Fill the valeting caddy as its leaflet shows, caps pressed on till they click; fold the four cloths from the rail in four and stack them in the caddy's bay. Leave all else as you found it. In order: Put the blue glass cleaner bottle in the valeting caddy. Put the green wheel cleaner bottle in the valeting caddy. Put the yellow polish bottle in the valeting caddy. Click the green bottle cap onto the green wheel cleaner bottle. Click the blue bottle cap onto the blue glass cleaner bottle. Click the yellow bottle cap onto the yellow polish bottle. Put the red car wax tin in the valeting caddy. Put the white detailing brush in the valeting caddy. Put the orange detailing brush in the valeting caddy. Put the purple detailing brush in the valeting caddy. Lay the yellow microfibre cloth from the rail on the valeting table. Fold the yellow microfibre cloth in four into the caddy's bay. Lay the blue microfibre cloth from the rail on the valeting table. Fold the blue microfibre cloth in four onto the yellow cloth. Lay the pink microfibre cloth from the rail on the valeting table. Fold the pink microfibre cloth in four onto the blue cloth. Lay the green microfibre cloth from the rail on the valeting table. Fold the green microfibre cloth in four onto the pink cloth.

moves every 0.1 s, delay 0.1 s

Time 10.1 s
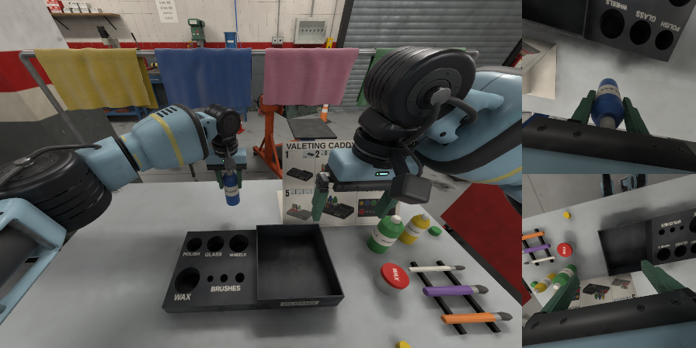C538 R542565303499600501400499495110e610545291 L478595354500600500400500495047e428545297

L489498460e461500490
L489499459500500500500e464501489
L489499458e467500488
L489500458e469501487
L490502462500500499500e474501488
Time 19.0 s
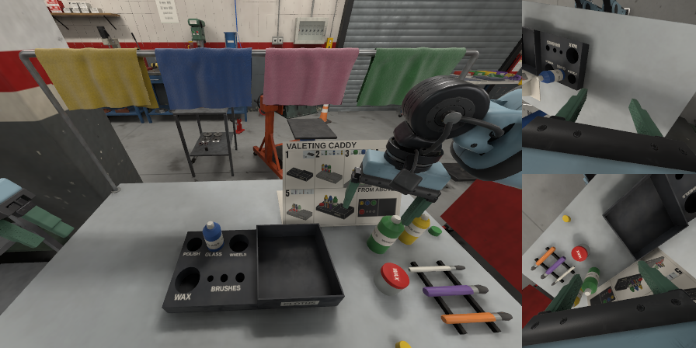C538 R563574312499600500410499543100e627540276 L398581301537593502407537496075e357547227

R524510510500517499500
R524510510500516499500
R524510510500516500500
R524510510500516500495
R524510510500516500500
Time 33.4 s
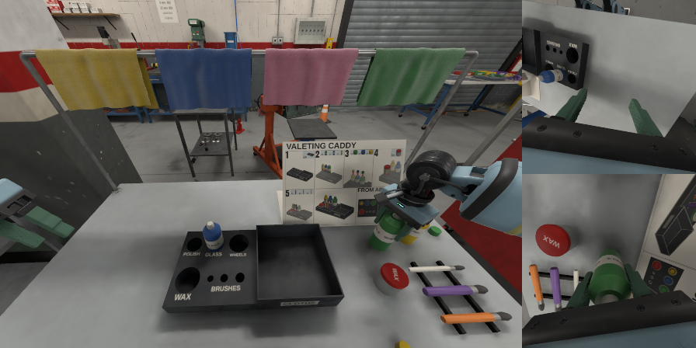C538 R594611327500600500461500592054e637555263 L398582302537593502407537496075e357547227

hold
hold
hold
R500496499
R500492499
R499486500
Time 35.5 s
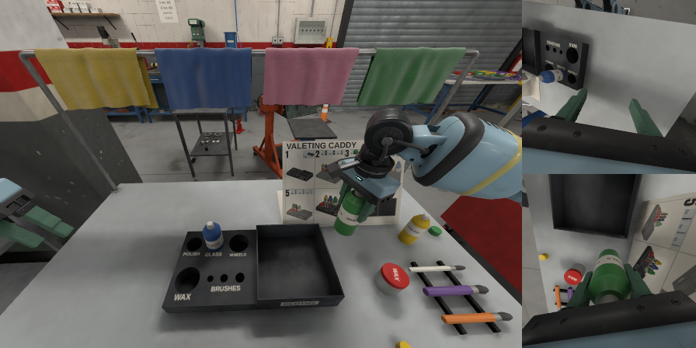C538 R557589325500600499461501592054e620548283 L398581301537593502407537496075e357547227

R453499498e468497522
R453500498
R453500498501500500500
R453499498
R453499498
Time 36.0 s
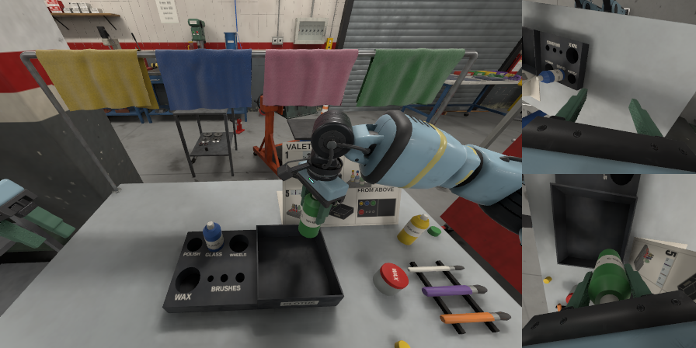C538 R532590324501600500461501592054e602547296 L398582302537593502407537496075e357547227

R453499498
R454499498
R453499498
R453499498
R454499498
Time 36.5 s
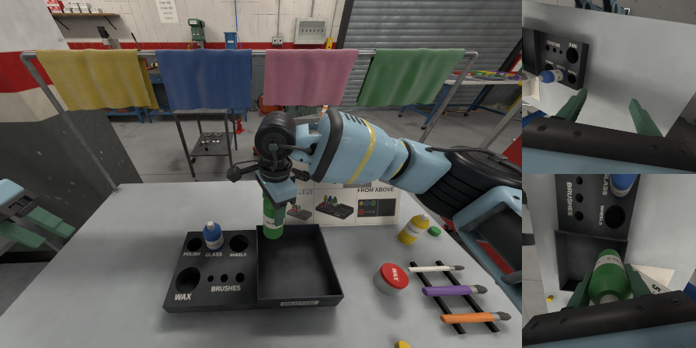C538 R506590323501600500461501592054e580547303 L398582302537593502407537496075e357547227

R462502498
R470507498
R481516499
R490523500
R497523500
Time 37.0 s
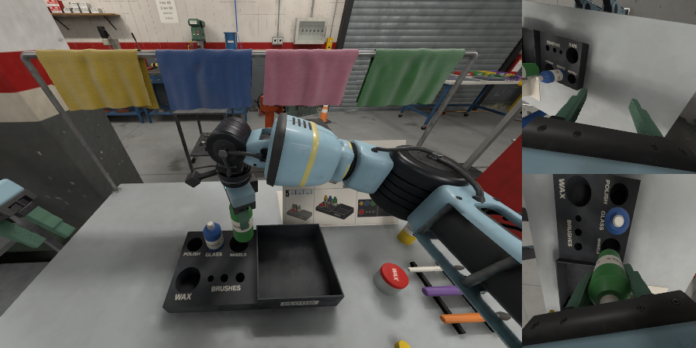C538 R488593322500600500461500592054e562548304 L398582302537593502407537496075e357547227

R499518499
R500512499
R501507500
hold
hold
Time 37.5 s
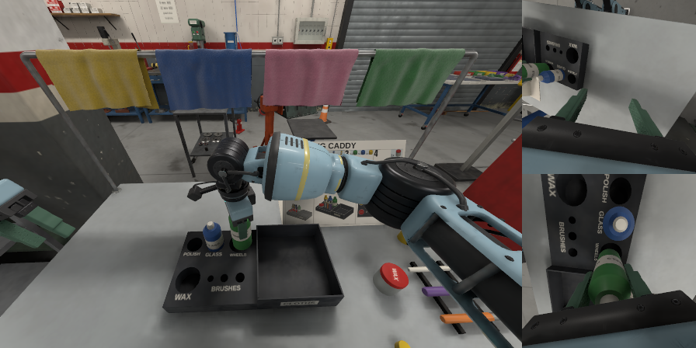C538 R487602322500600500461500592054e561553304 L398582302537593502407537496075e357547227

hold
R498499500
R497500500
R496501500
R496501500
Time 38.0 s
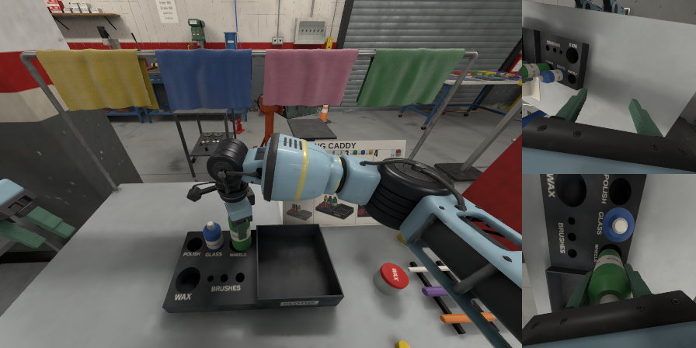C538 R486603322500600500461500592054e561553304 L398582302537593502407537496075e357547227

R495501501
R495501501
R497502500
R499502500
hold
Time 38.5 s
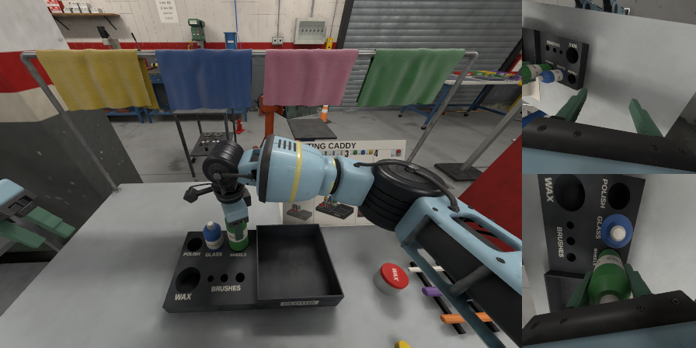C538 R484604323500600500461500592054e559553304 L398582302537593502407537496075e357547227

hold
hold
R500501500
R500503500
R501507500
R500510500
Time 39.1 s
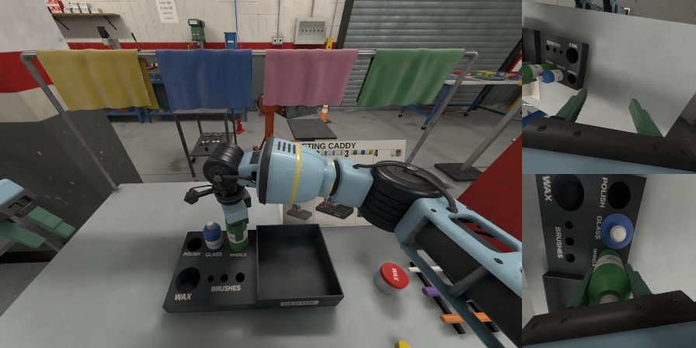C538 R484606323500600500461500592054e559554304 L398582302537593502407537496075e357547227

R500512500
R500513499
R500513499
R500512500
R500508500
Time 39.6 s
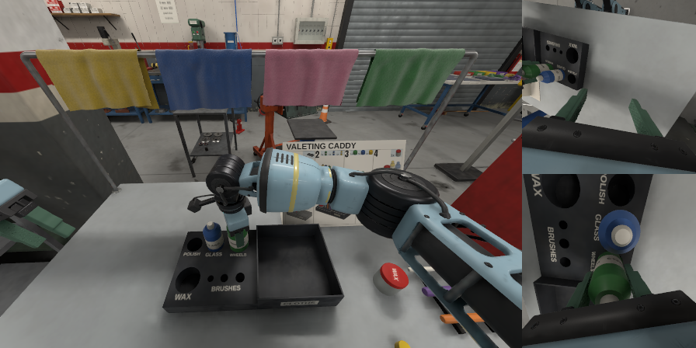C538 R484613323500600500461500592054e559558303 L398582302537593502407537496075e357547227

R500505500
hold
hold
hold
R500503500500500500516
R500502500
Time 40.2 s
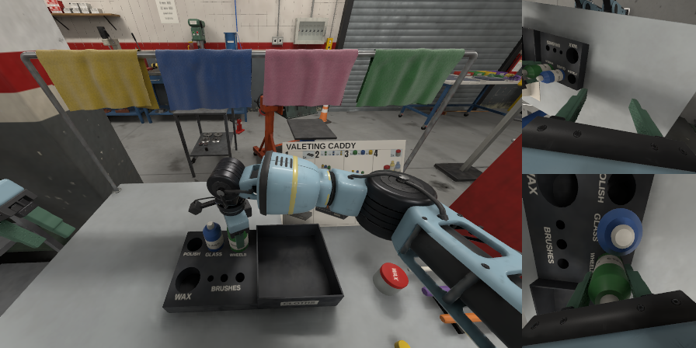C538 R484614323500600500461500592054e558559303 L398582302537593502407537496075e357547227

hold
hold
R500500500500500500504
hold
R500499500
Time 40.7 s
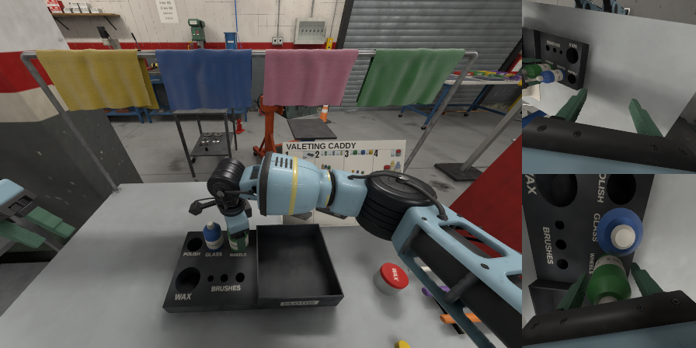C538 R484615323500600500461500592074e559559303 L398582302537593502407537496075e357547227

hold
hold
hold
R500497500
R500494500
R500487500
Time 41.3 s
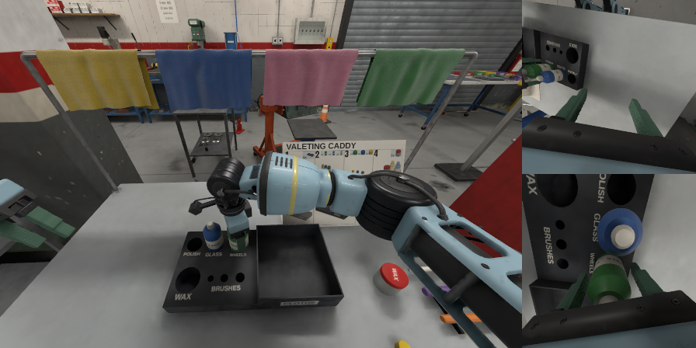C538 R484614323500600500461500592074e559559303 L398582302537593502407537496075e357547227

R500480500
R500472500
R500467500
R500465500
R501465500
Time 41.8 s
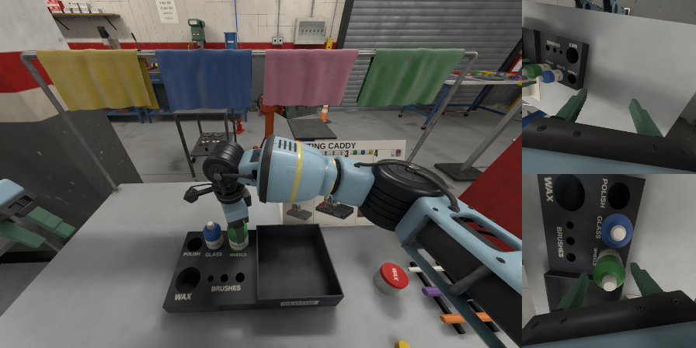C538 R484602323500600500461500592074e559552304 L398582302537593502407537496075e357547227

R506468501
R513472502e513482500
R527483502
R540492503
R549499503
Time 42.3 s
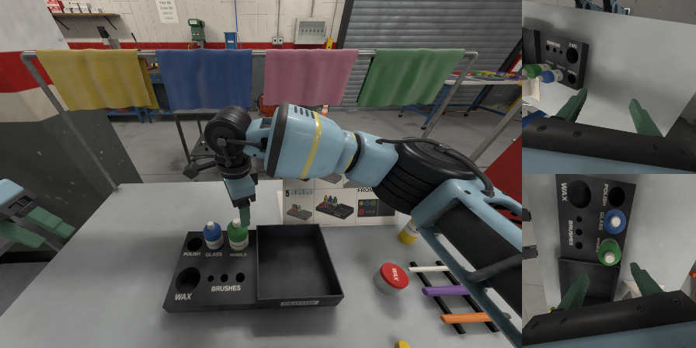C538 R490587323500600500461500592074e564543304 L398582302537593502407538496075e357547227

R552500503
R552500503
R552500503
R553500504
R553500504
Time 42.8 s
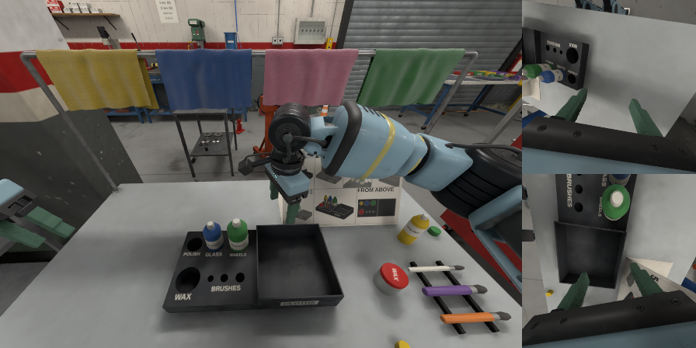C538 R517586325500600501461499592074e590545301 L398582302537593502407538496075e357547227

R552500504
R552500503
R552500503
R553500503499500500500
R552500504
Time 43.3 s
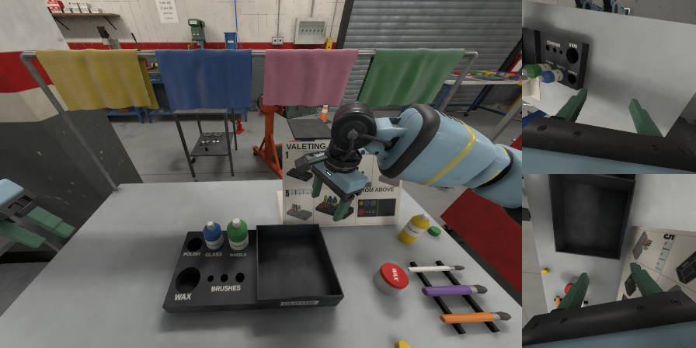C538 R546586327500600501461499592074e612547290 L398582302537593502407538496075e357547227

R552500504e529498475
R552500504e528498474
R552500503e525500474
R553500503e523500473
R552499504
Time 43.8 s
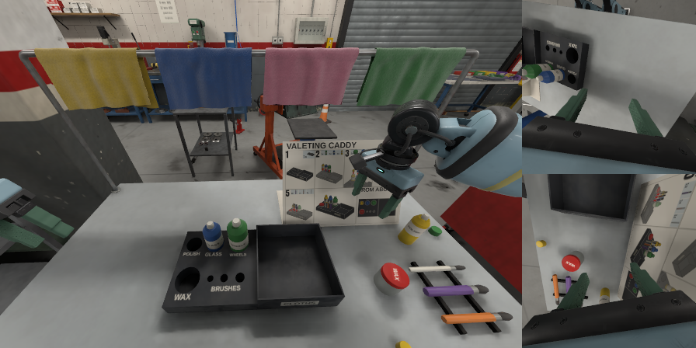C538 R574586328500600500461500592074e628546275 L398581301537593502407538496075e357547227

R552501504
R552501504
R552500504
R551501503
R547505503
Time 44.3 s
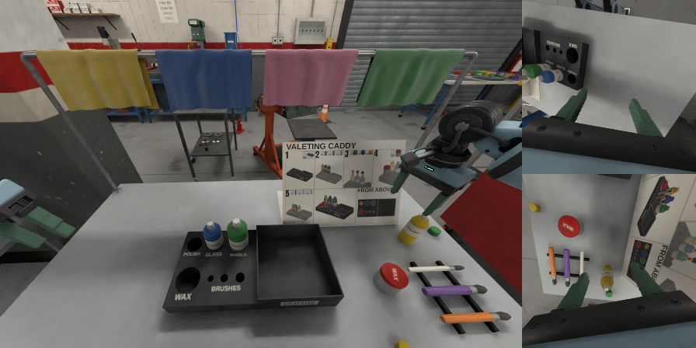C538 R602586331500600500461500592074e637547264 L398582302537593502407537496075e357547227

R540509503
R526515503
R512518502
R504516501
R502510500
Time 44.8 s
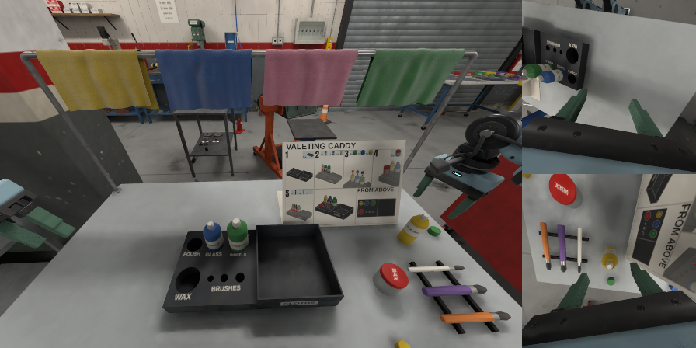C538 R620592332500600500461500592074e640549259 L398582302537593502407537496075e357547227

R501505500
hold
hold
hold
R500503501500500500496
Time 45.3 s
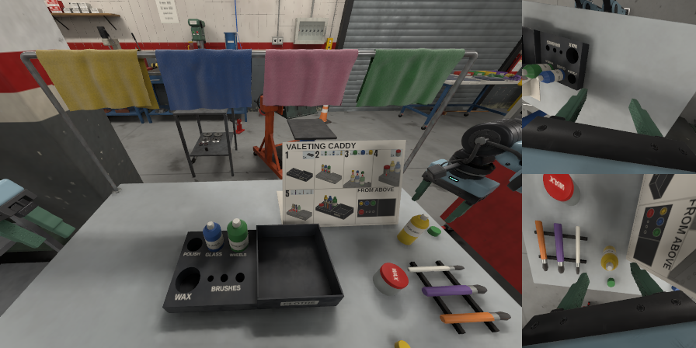C538 R621595332500600500461500592074e640550258 L398582302537593502407537496075e357547227

R501508501
R501515501500500500495
R502522501500500500494
R501528501
R500530500
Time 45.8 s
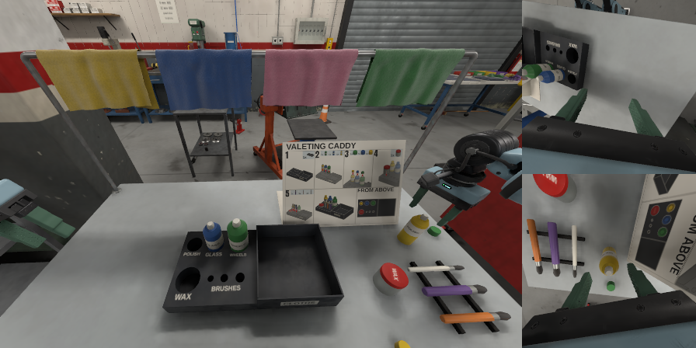C538 R621603333500600500461500592064e640551258 L398582302537593502407537496075e357547227

R500529500e500504500
R500525500
R500517500
R500511500
R500505500
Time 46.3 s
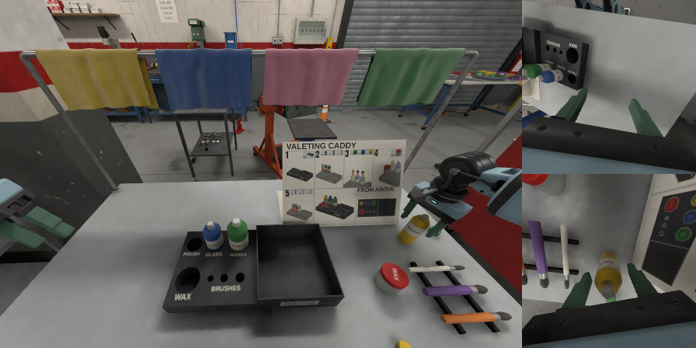C538 R621615333500600500461500592064e640554258 L398582302537593502407537496075e357547227

R500501500
hold
hold
R500500500500500500494
hold
R500500500500500500494
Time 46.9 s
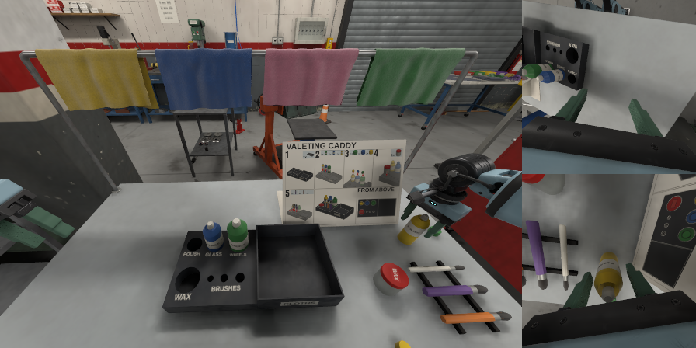C538 R621616333500600500461500592058e639554258 L398582302537593502407537496075e357547227

hold
R500500500500500500494
hold
R500500500500500500494
hold
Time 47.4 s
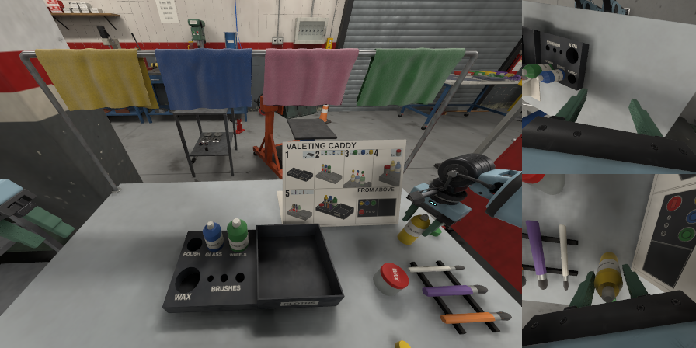C538 R621616333500600500461500592042e639554258 L398582302537593502407537496075e357547227

R500500500500500500494
hold
hold
hold
R500500500500500500494
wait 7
R500498500
R500497500
R500493500
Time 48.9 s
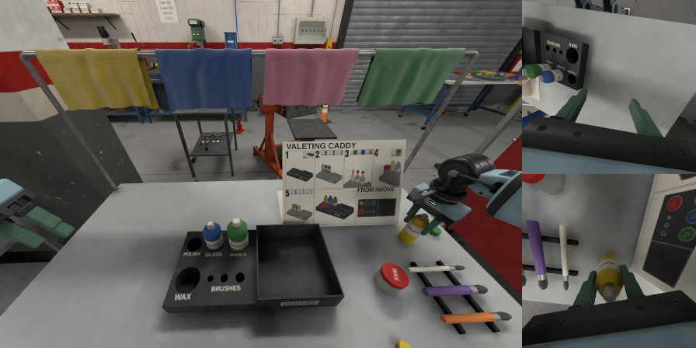C538 R621616333500600500461500592040e639554258 L398582302537593502407537496075e357547227

R500490500
R499485500
R498482500
R496477499
R493472499
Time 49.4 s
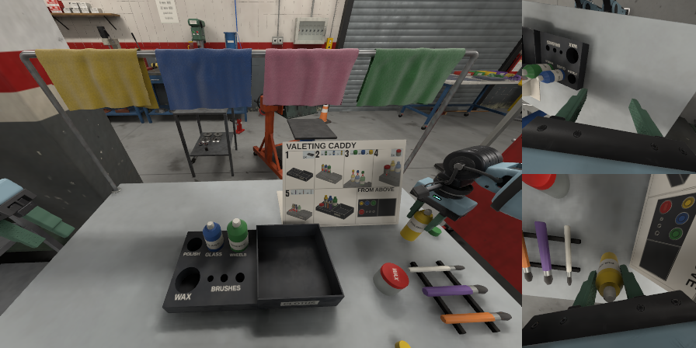C538 R621610333500600500461500592040e640553258 L398582302537593502407537496075e357547227

R489468498
R485467498
R478471497
R472477497
R464483497
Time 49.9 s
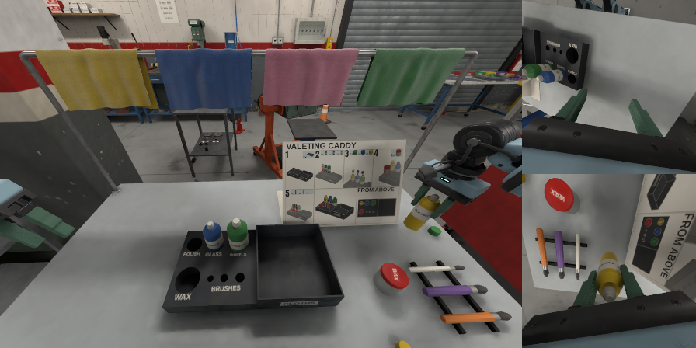C538 R614594332500600500461500592040e639549259 L398582302537593502407537496075e357547227

R458487497e492494514
R454489497e489494518
R453489496e488496519
R453489496e485496522
R453489496e484496522
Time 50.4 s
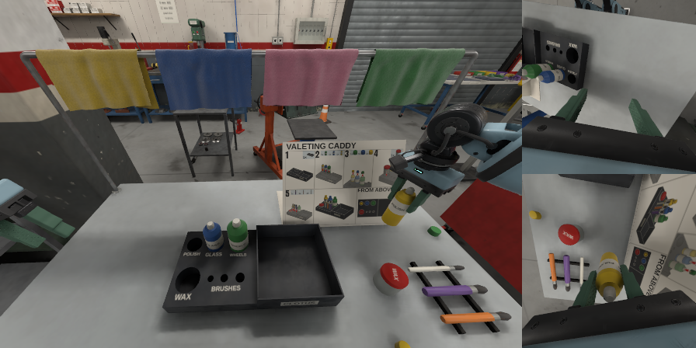C538 R592587330500600500461500592040e634547267 L398582302537593502407537496075e357547227

R453488497e481495523
R453488497e479494524
R452489497
R453491496
R458489497
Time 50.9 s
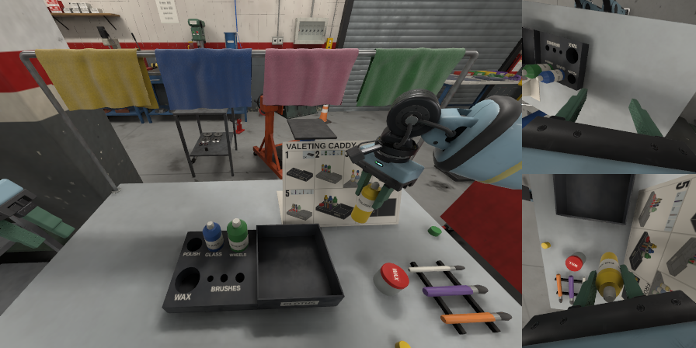C538 R566581328500600500461501592040e624544280 L398582301537593502407537496075e357547227

R465491497
R475494498e485492511
R484496499e491492506
Re496493502
R498499500
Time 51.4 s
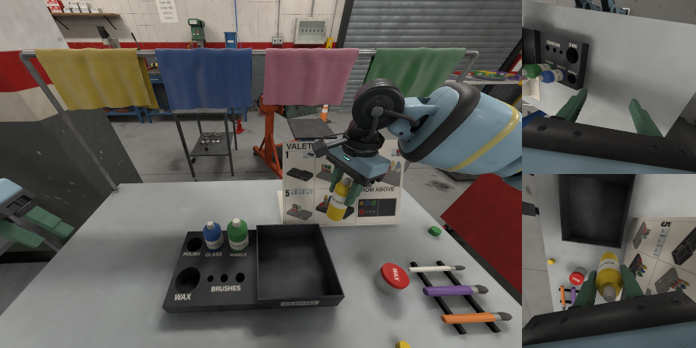C538 R549577326500600500461500592040e614541288 L398581301537593502407537496075e357547227

hold
hold
R500500500
B501505500
B503513499
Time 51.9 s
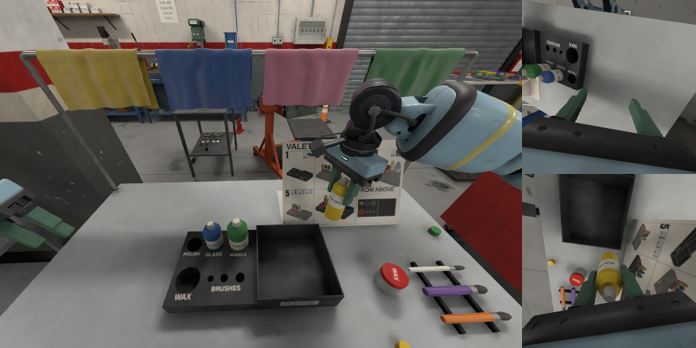C538 R549577326500600500461500592040e613540288 L398582302537593502407537496075e357547227

B505521499
B506526499
B506527499
B505523498
B503516499
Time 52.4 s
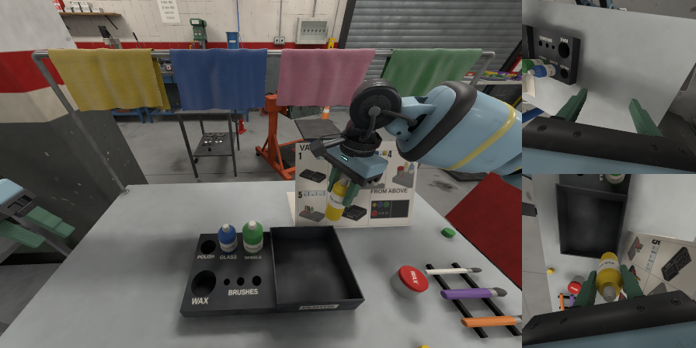C538 R549577326500600500461500592040e615540288 L398582302537593502407538496075e359547227

hold
hold
hold
hold
hold
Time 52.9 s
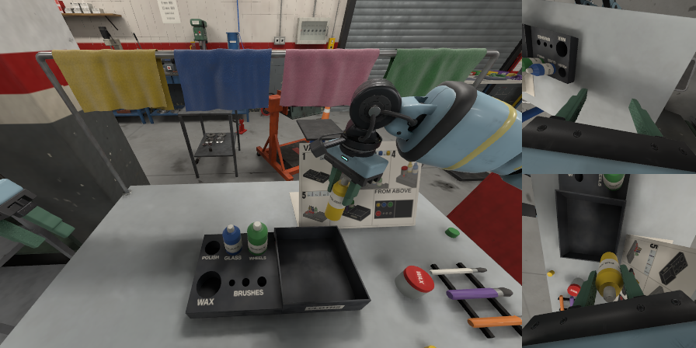C538 R549577326500600500461500592040e613540289 L398582302537593502407537496075e356547227

hold
hold
hold
hold
hold
R495500499
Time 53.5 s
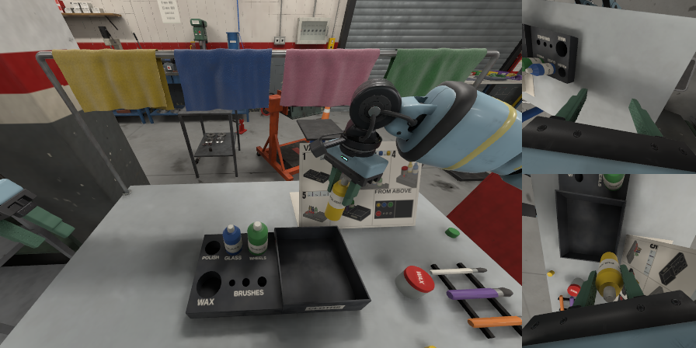C538 R549577326500600500461500592040e613540288 L398582302537593502407537496075e357547227

R489500499
R478499498
R468499498
R460499497
R456500496
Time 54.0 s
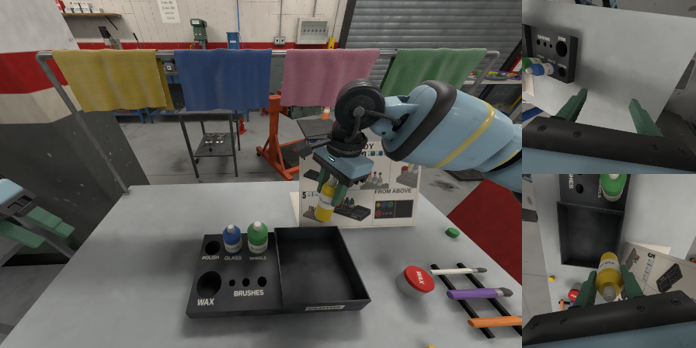C538 R540577326500600500461500592040e607540292 L398582302537593502407537496075e357547227

R453500495
R453500496
R453499496e461493512
R453499496
R453499496
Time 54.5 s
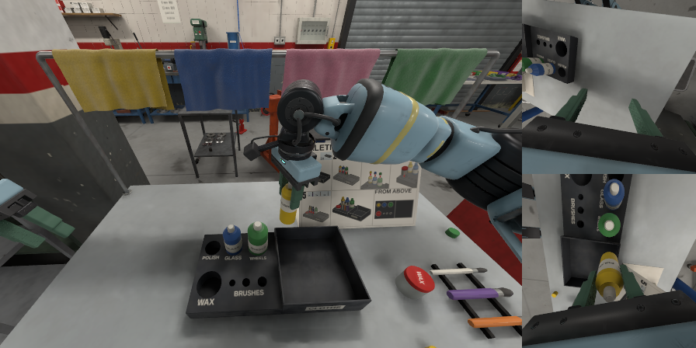C538 R515577323500600499461501592040e587538301 L398582302537593502407537496075e357547227

R454500496501500500500
R454500496
R453500496
R453499496
R454499496
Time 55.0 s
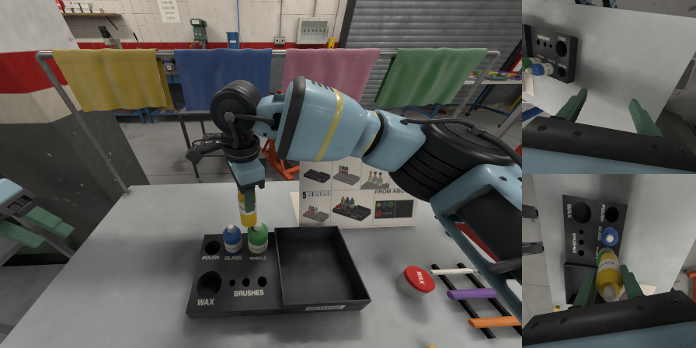C538 R490577321500600500461500592040e564536303 L398582302537593502407537496075e357547227

R454500496
R457502496
R469509497
R482519498
R493527500
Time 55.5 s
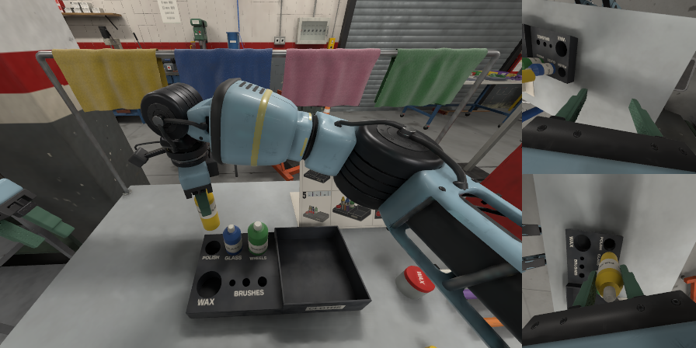C538 R468578319500600500461500592040e541536300 L398582302537593502407537496075e357547227

R498529500
R501531500
R501530499
R500528499
R500523500
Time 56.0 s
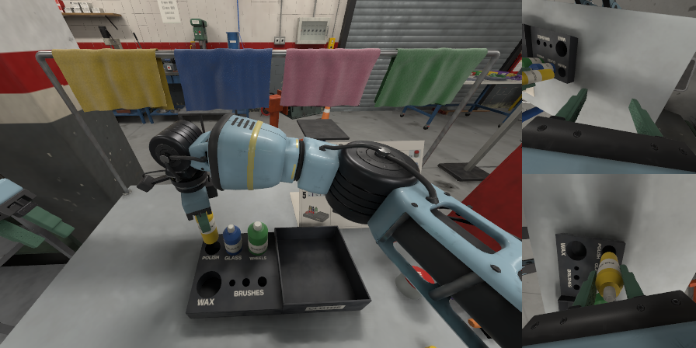C538 R466594319500600500461500592040e541544300 L398582302537593502407537496075e357547227

R500516500
R500510500
hold
R500501500
hold
